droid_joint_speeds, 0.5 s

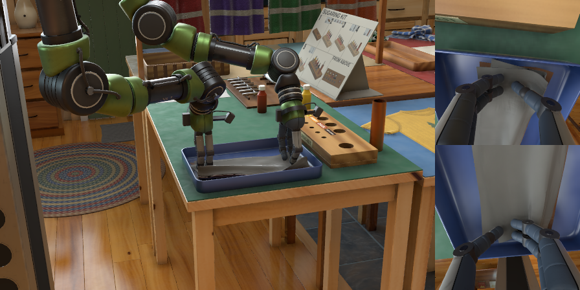R joints -37 -1 87 36 -68 112, 366 67 826, -1 -2 -100, 11 -99 2, 12, tips 0 -15 145, 12 14 147, -12 14 147. L joints -11 25 52 40 -69 95, 596 60 824, 0 2 -100, 12 -99 -2, 12, tips 0 15 146, 12 -14 147, -12 -14 146. Torso joints 748. Base. Camera 256 -1268 1389, 10 93 -36, 99 -12 -3

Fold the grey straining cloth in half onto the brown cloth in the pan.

[0.02, -0.02, 0.03, 0.01, -0.01, -0.02, 0.90, 0.000, 0.000, 0.000, 0.000, 0.000, 0.000, 0.000, 0.000, 0.000, 0.03, -0.02, 0.05, 0.00, -0.03, -0.01, 0.89, 0.000, 0.000, 0.000, 0.000, 0.000, 0.000, 0.000, 0.000, 0.000, 0.000, 0.000, 0.000, 0.000]
